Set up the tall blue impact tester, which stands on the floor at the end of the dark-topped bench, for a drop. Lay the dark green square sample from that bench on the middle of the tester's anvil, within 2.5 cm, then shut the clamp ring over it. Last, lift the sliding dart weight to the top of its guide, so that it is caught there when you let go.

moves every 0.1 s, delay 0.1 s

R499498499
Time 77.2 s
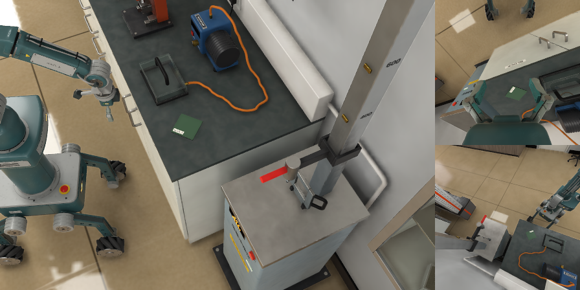C560 R409811465500600500491500600070

B501498501
B505492503
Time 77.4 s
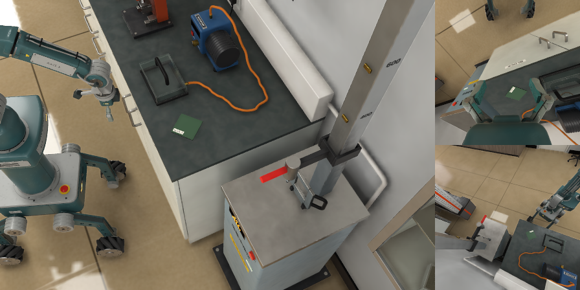C560 R409811465500600500491500600070

R499499499 B510483506
B516474510
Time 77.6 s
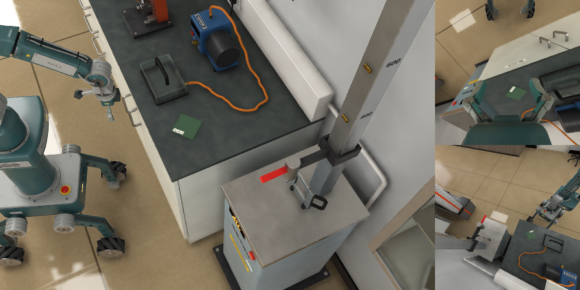C560 R410811464500600500490500600070

B521466513
B525460515
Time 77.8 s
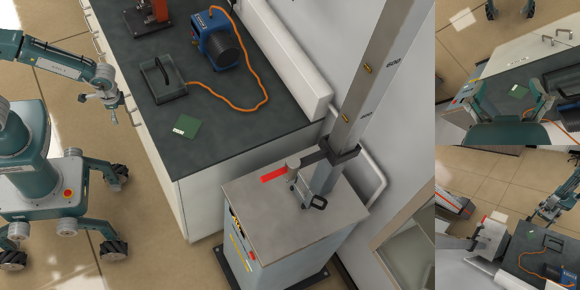C560 R414811460500600500489500599070

B528456517
B530452520
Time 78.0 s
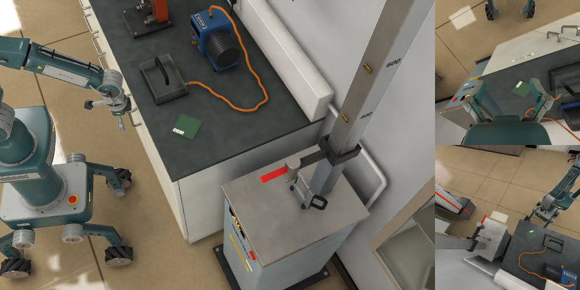C560 R421811453500600500486500599070

B533448521
B535445522
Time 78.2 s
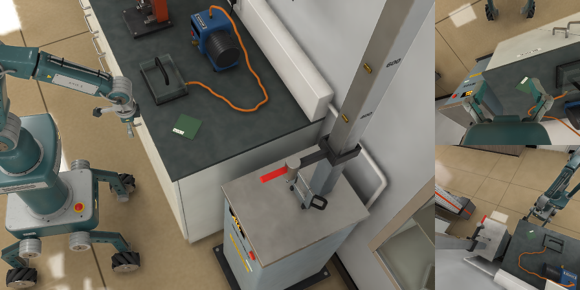C560 R429811447500600500483500599070

B536444522
B536444523
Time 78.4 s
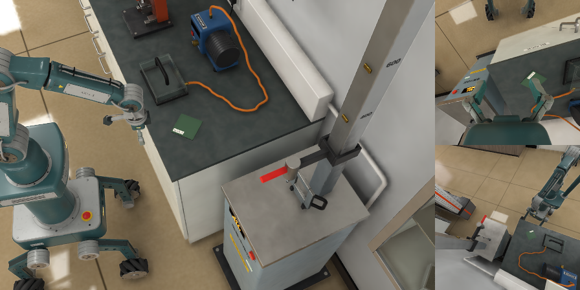C560 R439811440500600500480500598070

B535444522
B534446521
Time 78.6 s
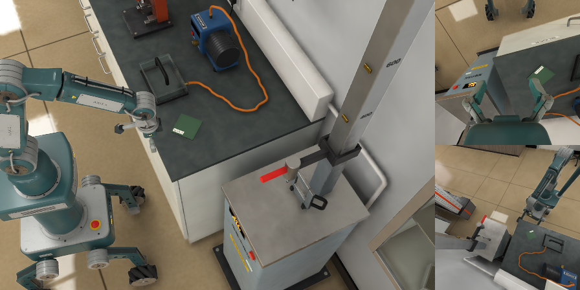C560 R449811433500600500476500597070

B532450520
B529455518
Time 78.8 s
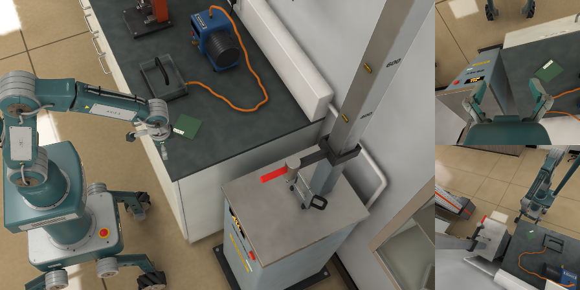C560 R458811426500600500473500596070

B525460516
B521466514
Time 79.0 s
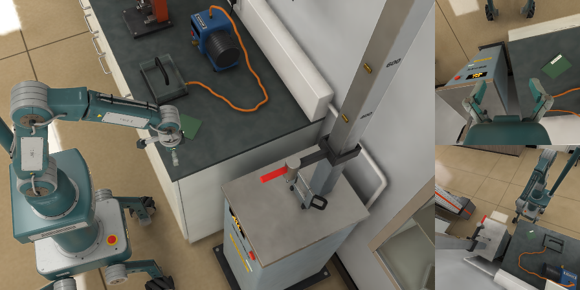C560 R466811421500600501470499596070

B517473511
B512481508
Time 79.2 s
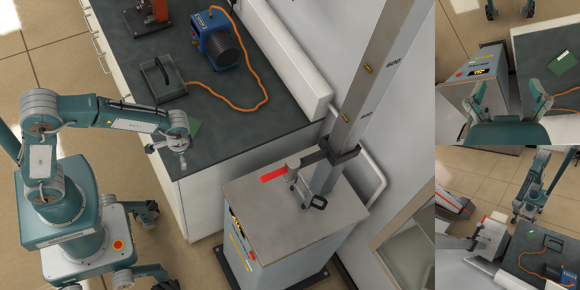C560 R472811418500600501469499595070

B507489504
hold
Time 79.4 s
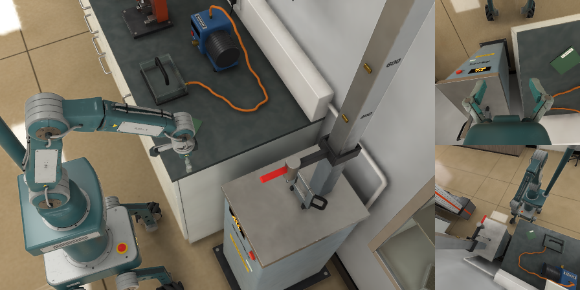C560 R475811416500600501467499595070

hold
R499504514500496500470 B500500500
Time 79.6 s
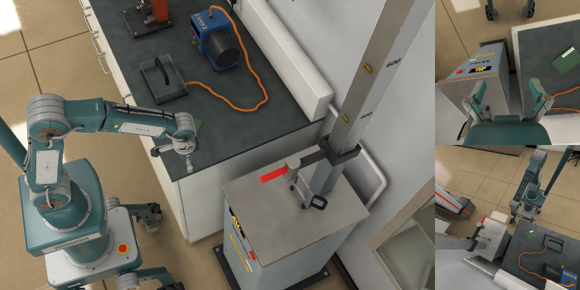C560 R475811416500600501467500595070

R500510526500491500500
R500516536500487500500
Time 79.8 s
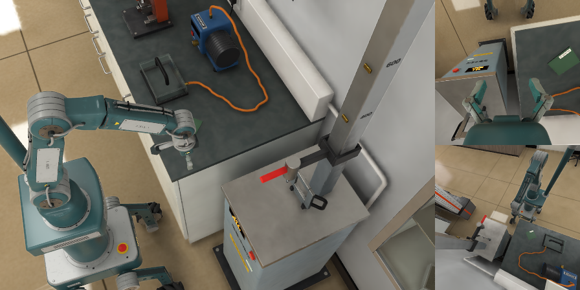C560 R475812419500600501465500594069

R500518542500485500500
R500519546500484500500
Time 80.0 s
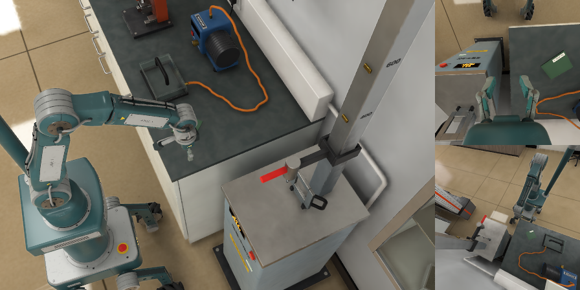C560 R475817429500600500454500589040

R500519546501483500500
R500519546501483499500
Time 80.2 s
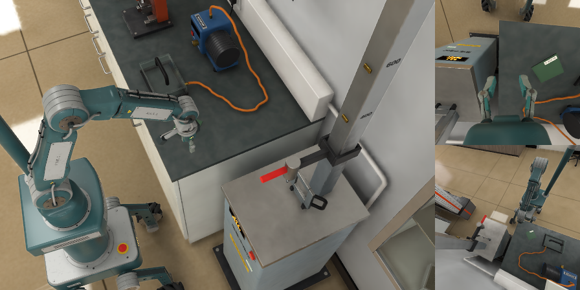C560 R475822440500600500443500582040

R500519546500484499500
R500519546500484500500
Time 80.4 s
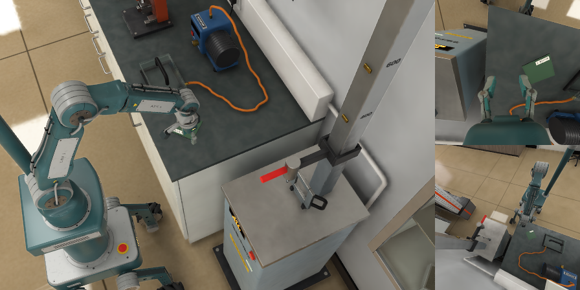C560 R475825447500600500435500576040

R501519546501484500500
R501520545501485500500
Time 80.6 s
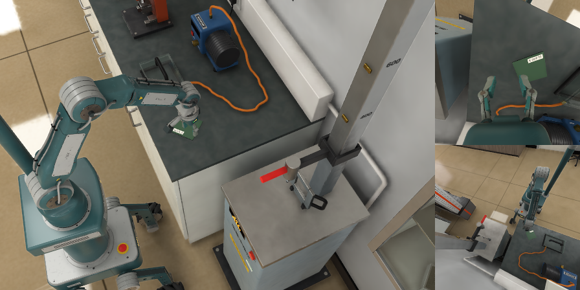C560 R475831461500600499424500565040

R500520545501486500500
R500521544501487500500
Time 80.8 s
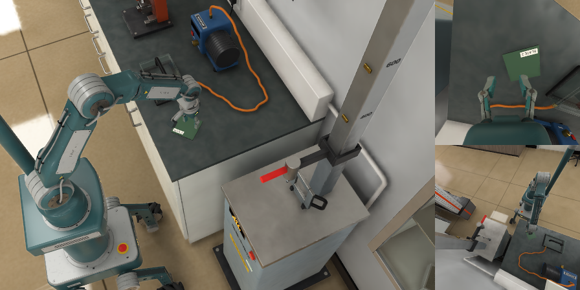C560 R475836471500600500417500556040

R501520542501488500500
R501516534500490500500
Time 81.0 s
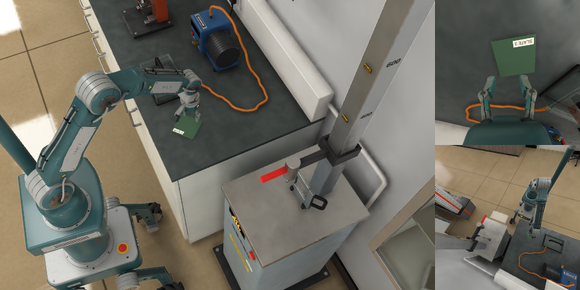C560 R475841481500600500412500548040

R500511524500493499500
R500505512
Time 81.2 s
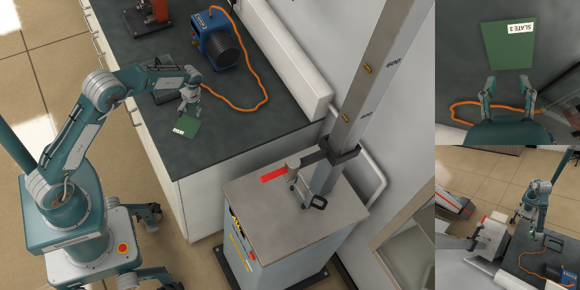C560 R476844487500600499410500543040

R500500502501499500500
hold
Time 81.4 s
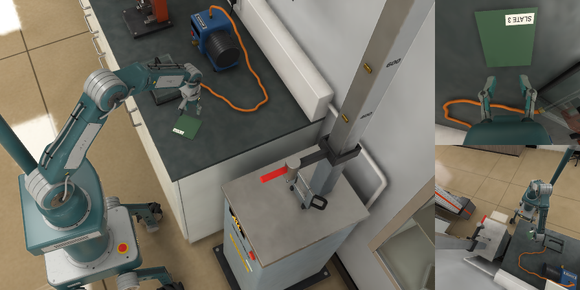C560 R476846490500600499408500540040

hold
hold
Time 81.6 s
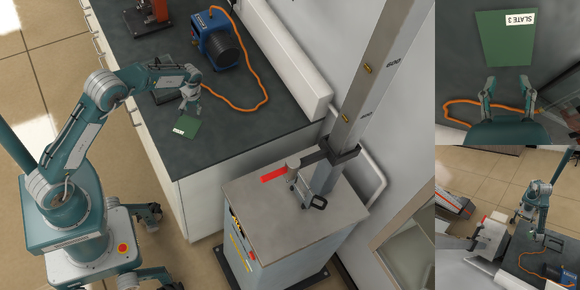C560 R476846490500600500408500540040

hold
hold
R499497498
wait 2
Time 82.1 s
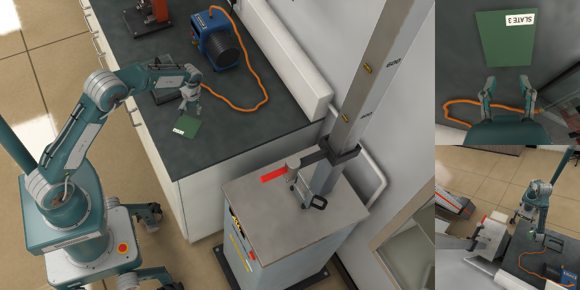C560 R475845490500600500408500540040

hold
R500508504
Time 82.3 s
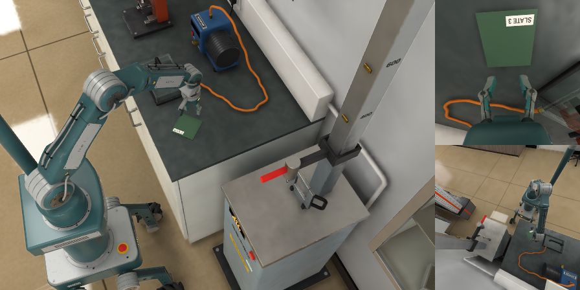C560 R475845490500600500408500540040

R501517509
R500519508
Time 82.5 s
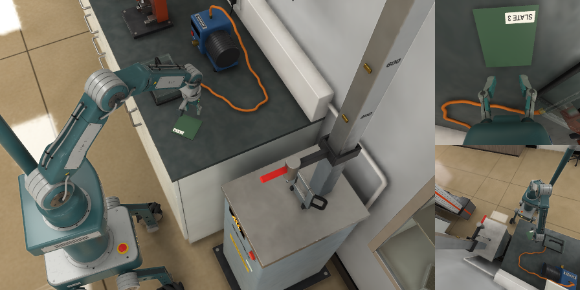C560 R476848491500600500408500540040

R500515505
R500512502
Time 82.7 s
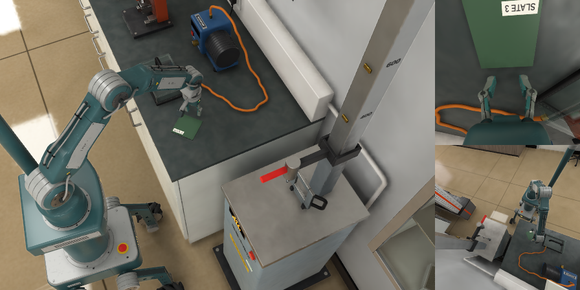C560 R476852493500600500408500540040

R500510500
R500506499
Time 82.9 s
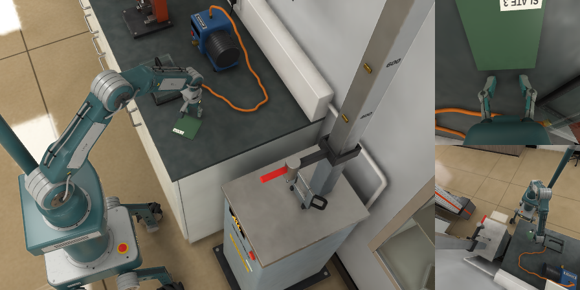C560 R476855494500600500408500540040

hold
hold
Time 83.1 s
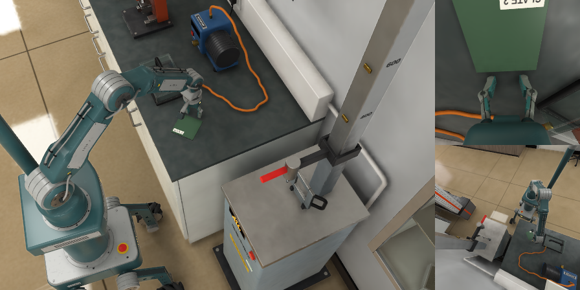C560 R476856494500600500408500540040

R497499492500502500500
R496498486500505500500
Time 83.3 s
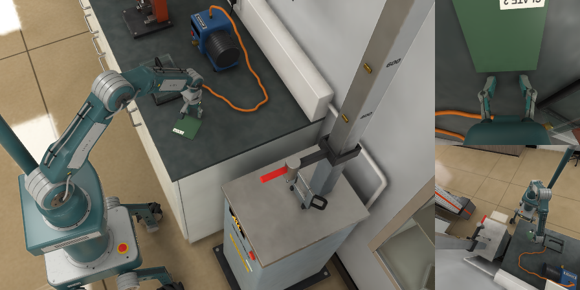C560 R476856494500600500408500540040

R497498485500509500500
R499498486500512499500
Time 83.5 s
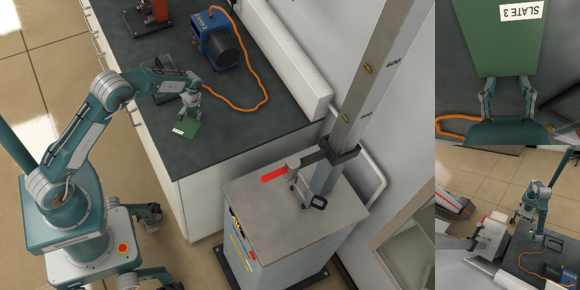C560 R475856490500600500410500545040

R499498487500513500500
R499498487500513500500
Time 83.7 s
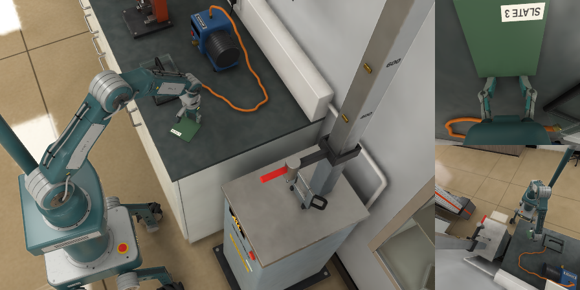C560 R475856488500600500415500553040

R499498487500513500500
R498498488500513500500
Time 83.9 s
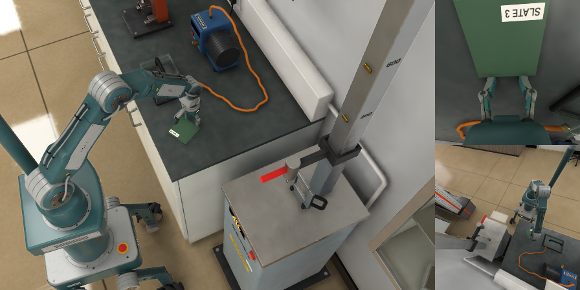C560 R475856486500600500420500559040

R497498488500513500500
R496498488500513500500
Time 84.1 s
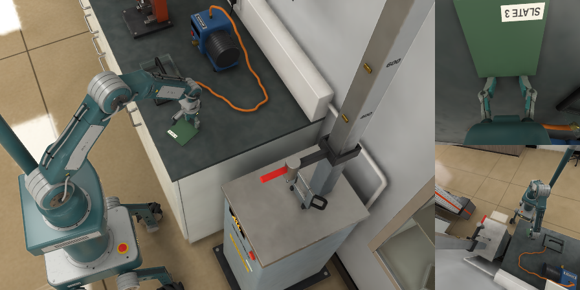C560 R475856483500600500428500569040

R493498486500513500500
R490498484500514499500
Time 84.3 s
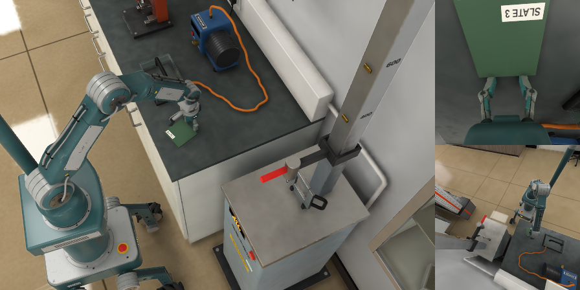C560 R474856480500600500435500576040

R487498483500514500500
R484498483500513500500
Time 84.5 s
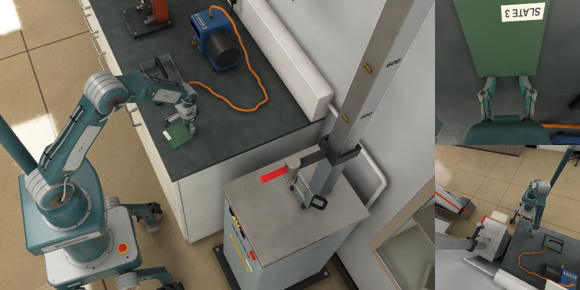C560 R471856476500600500444500583040

R477498482500510500500
R470498481500508500500
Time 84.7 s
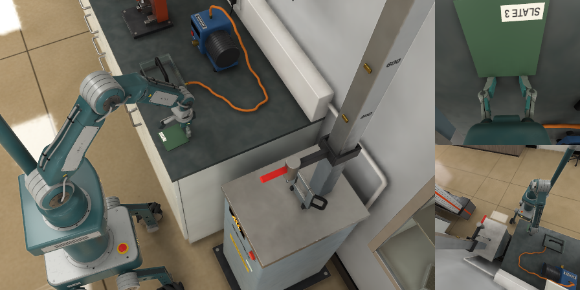C560 R468856473500600500452500588040

R470498483
R475498487500501500500
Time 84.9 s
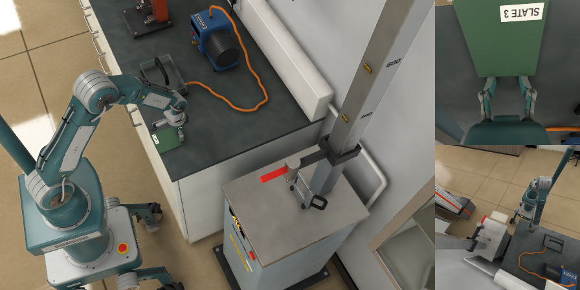C560 R461856469500600500457500590040

R485499492
hold
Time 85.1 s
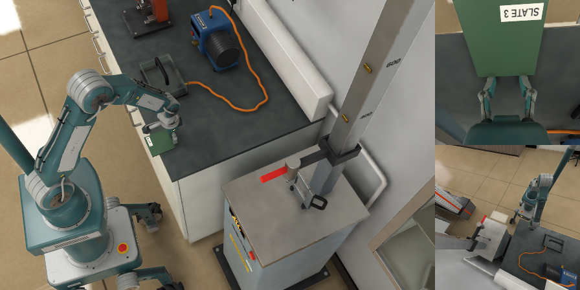C560 R456856466501600500457500590040

hold
hold
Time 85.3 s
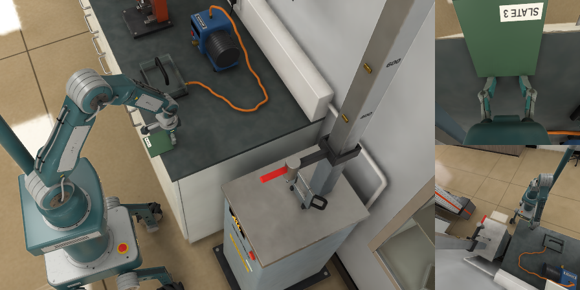C560 R456856466500600500457500590040

hold
R501485500496497497510
R502474500493495495500
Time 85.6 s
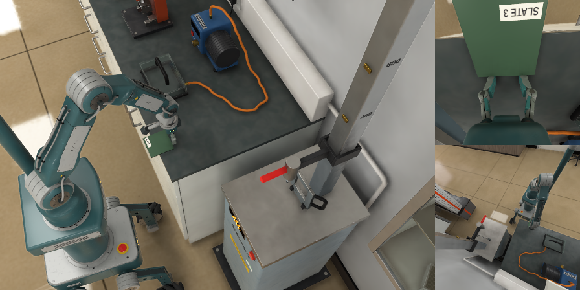C560 R456856466500600500457500590040

R497477498490493493500
R492487495488491491500
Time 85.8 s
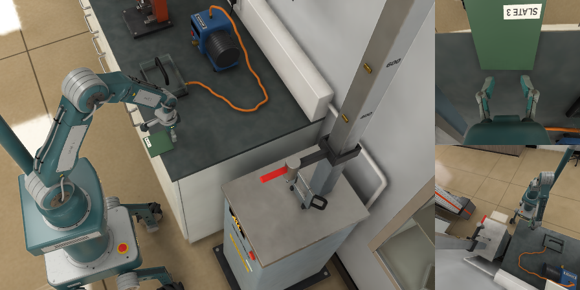C560 R456851466504600495453507588050

R488493494487490490500
R486496494487490490500
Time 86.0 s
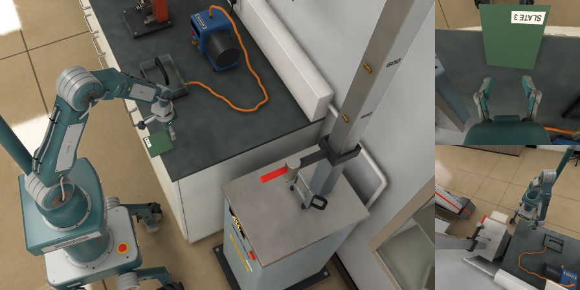C560 R454848466512598486448518584050

R486497494487490490500
R486497494487490491500
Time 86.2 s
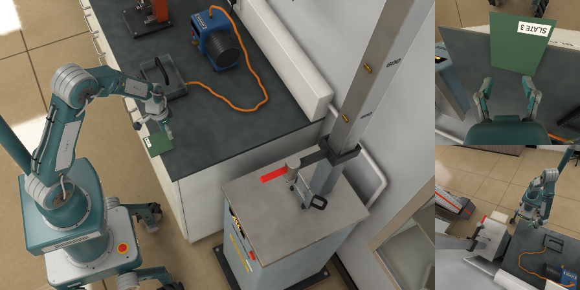C560 R451847464521595478444530577050

R486497494487490491500
R486496494488490490500
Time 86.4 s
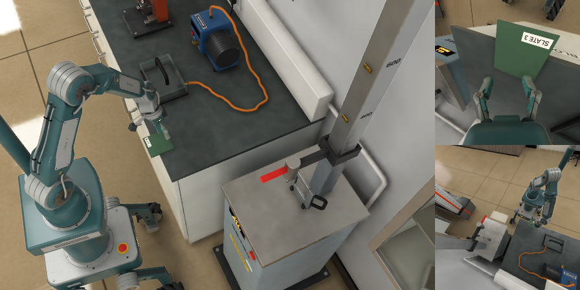C560 R448847463529591470441541569050

R486496493488491490500
R486497493487491491500
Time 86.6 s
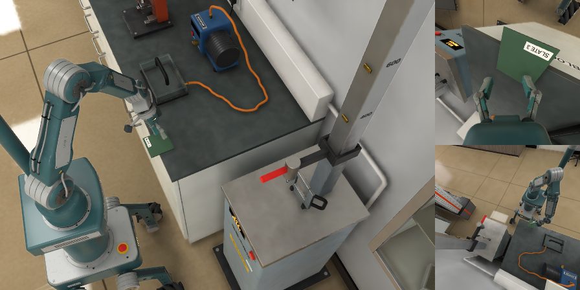C560 R446847462536587466440550562050

R486497494487490491500
R486496494487490490500
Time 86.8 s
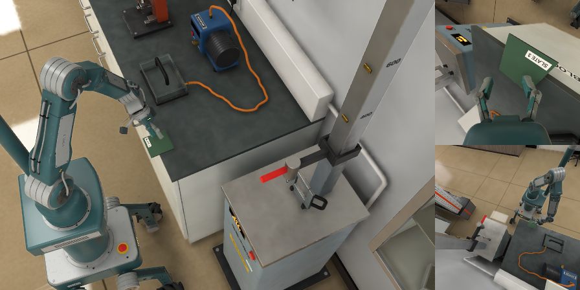C560 R442846461547578460440562550050

R486496495487490490500
R486497495487491491500
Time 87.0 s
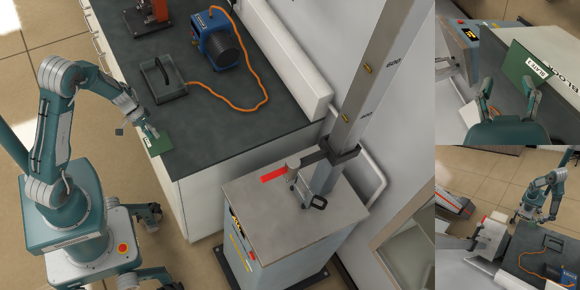C560 R439846460556570456441571539050

R486497494488491491500
R486497494487490491500
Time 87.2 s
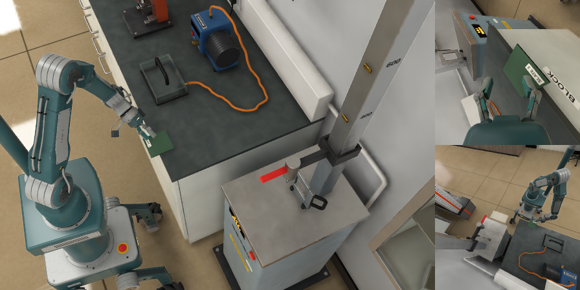C560 R436845459564561454444578527050

R486496495487490490500
R486498495488491490500
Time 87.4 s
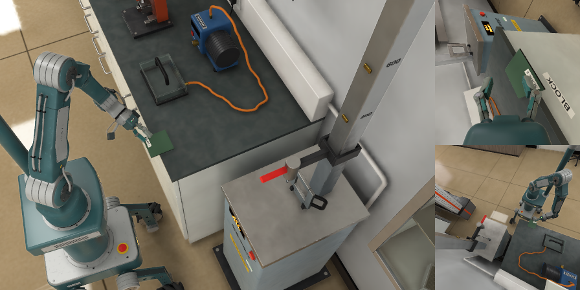C560 R433845458572552454448584515050

R489505495488491491500
R493514497488491491500
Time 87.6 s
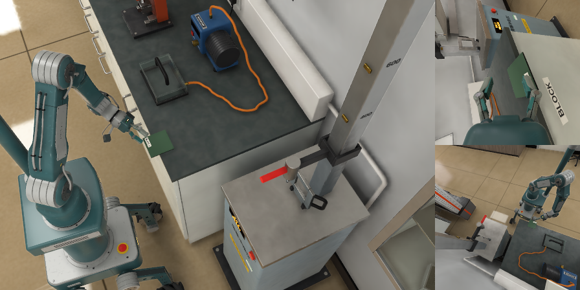C560 R430845457579542455455589503050

R497521499490492493500
R501523500493495495500
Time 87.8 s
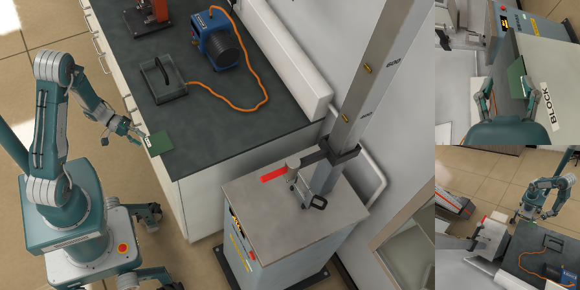C560 R429847456583534457459591494050

R502514500497498497500
R500504499499499499500
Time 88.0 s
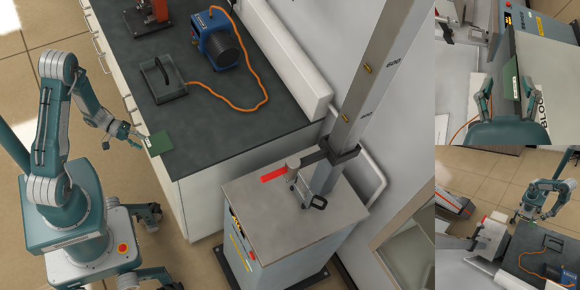C560 R428852456587527459465592486050

hold
R500498499
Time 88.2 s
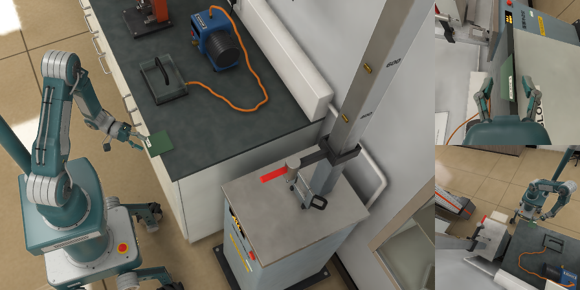C560 R429855456588525460467593484050

hold
hold
